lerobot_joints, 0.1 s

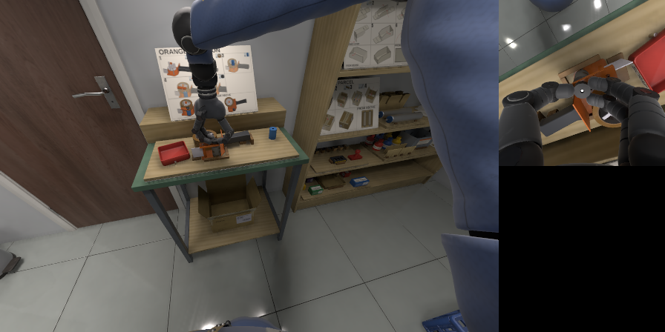R joints 124 4 -110 96 -69 32 105, 698 161 87, -1 0 -100, 24 97 0, 20, tips 0 -23 159, 15 19 160, -15 19 160. Torso joints 447. Base. Camera 140 2 451, 75 3 -66, 4 -100 0
{"j1.pos": 124.4, "j2.pos": 4.2, "j3.pos": -109.8, "j4.pos": 95.7, "j5.pos": -69.4, "j6.pos": 32.5, "j7.pos": 105.1, "grip.pos": 13, "thumb_x.pos": 0.0, "thumb_y.pos": -23.3, "thumb_z.pos": 158.9, "index_x.pos": 15.2, "index_y.pos": 18.6, "index_z.pos": 160.3, "middle_x.pos": -15.2, "middle_y.pos": 18.8, "middle_z.pos": 160.3, "t1.pos": 446.8, "forward.pos": 0.0, "left.pos": 0.0, "turn_left.pos": 0.0}

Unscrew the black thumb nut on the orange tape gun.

{"j1.pos": 124.4, "j2.pos": 4.2, "j3.pos": -109.8, "j4.pos": 95.7, "j5.pos": -69.4, "j6.pos": 32.5, "j7.pos": 105.1, "grip.pos": 11, "thumb_x.pos": 0.0, "thumb_y.pos": -22.5, "thumb_z.pos": 158.8, "index_x.pos": 15.2, "index_y.pos": 16.8, "index_z.pos": 159.6, "middle_x.pos": -15.2, "middle_y.pos": 15.2, "middle_z.pos": 160.3, "t1.pos": 446.8, "forward.pos": -0.2, "left.pos": 0.0, "turn_left.pos": 0.0}
